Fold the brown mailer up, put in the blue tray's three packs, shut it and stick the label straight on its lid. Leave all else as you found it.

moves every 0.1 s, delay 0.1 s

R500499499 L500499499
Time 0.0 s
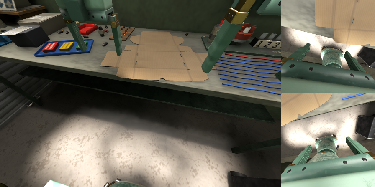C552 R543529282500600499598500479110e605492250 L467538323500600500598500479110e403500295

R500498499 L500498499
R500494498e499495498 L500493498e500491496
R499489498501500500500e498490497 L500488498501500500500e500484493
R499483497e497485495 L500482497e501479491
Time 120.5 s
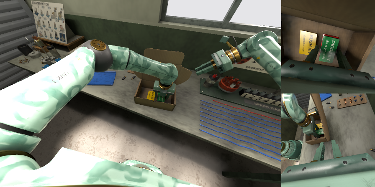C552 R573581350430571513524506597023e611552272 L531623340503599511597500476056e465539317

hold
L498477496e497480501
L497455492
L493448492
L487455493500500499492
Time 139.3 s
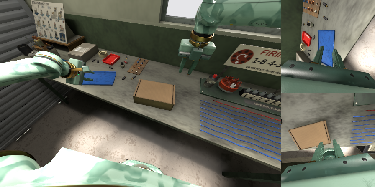C552 R549571337500600500597500475030e593509280 L421591356518573565481568429029e364539266

L437496521512500497500
L437495520512500497500e494500476
R500500500 L438495519511500497500e496501483
L440495519511500497500e498501491
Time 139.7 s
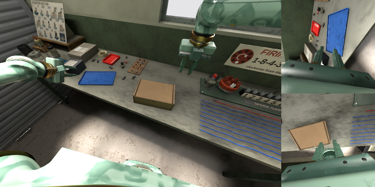C552 R549571336500600500597500475030e594509280 L394589364522561576485579441029e362538255

L446496518511500498500e499502498
Re501501500 L453499517510499499500e501509503
L463502516508499499500
L479508515
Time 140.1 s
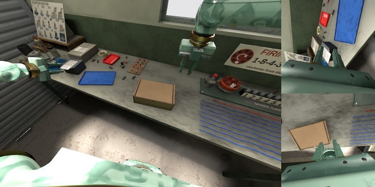C552 R549571336500600500597500475030e594509280 L374589371523549584488587453029e362541256

L493514513502500500500
L501517513
L501516511
L500510507
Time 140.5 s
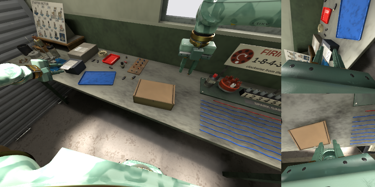C552 R549571336500600500597500475030e593509280 L372595377523547585488588454029e364541263

hold
hold
L500500499
hold
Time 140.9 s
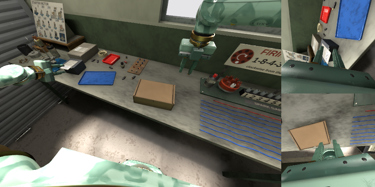C552 R549571336500600500597500475030e593509280 L372596378523547585488588454029e364541265

hold
R501500500
hold
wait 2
B502506500
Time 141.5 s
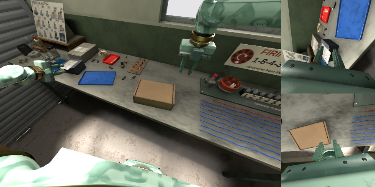C552 R549571337500600500597500475030e594509280 L372596378523547585488588454029e364541265

B505518500
B508532500
R496500501 B510540500
B511542500
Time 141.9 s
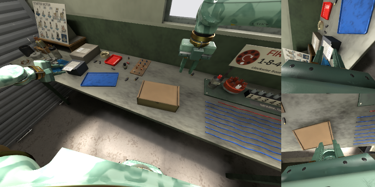C552 R549571337500600500597500475030e594509280 L372596378523547585488588454029e364541265

B509535500
B506522500
hold
hold
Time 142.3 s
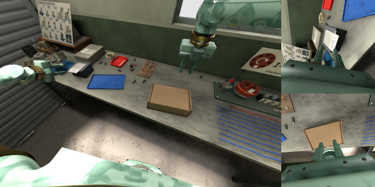C552 R550571336500600500597500475030e594509279 L372597378523548585488588454029e365541264

hold
hold
R498500500499500500500
L500500500
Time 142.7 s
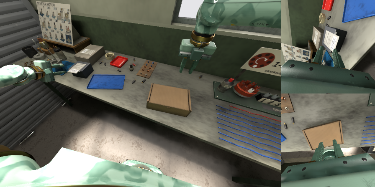C552 R549571336500600500597500475030e594509280 L372596378523547585488588454029e364541265

hold
hold
hold
L499503499502493500500
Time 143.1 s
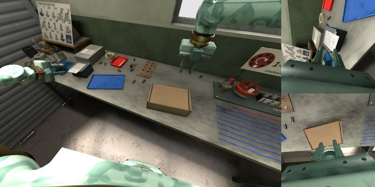C552 R549571336500600499597500475030e593509280 L372596378523547585488588454029e364541265

L499506498505486500500
L500507497506483500500
L500507497506484499500
L499508499507490499500
